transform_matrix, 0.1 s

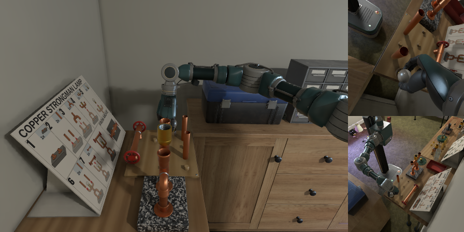R 504 -525 877, -9 -40 -91, 22 89 -41, 36, tips 16 20 125, 22 72 125, 4 72 125, -10 40 66, -21 39 60. Base. Camera 592 259 1327, -11 -88 -46, -99 11 3
matrix: -0.972 0.216 -0.091 0.504 0.234 0.887 -0.397 -0.525 -0.005 -0.408 -0.913 0.877; gripper: 0.036; thumb: 0.016 0.020 0.125; index: 0.022 0.072 0.125; middle: 0.004 0.072 0.125; ring: -0.010 0.040 0.066; little: -0.021 0.039 0.060
base: 0.000 0.000 0.000

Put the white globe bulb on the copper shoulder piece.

matrix: -0.972 0.216 -0.091 0.503 0.234 0.887 -0.397 -0.525 -0.005 -0.408 -0.913 0.901; gripper: 0.021; thumb: 0.017 0.031 0.123; index: 0.021 0.063 0.123; middle: 0.004 0.071 0.125; ring: -0.010 0.040 0.065
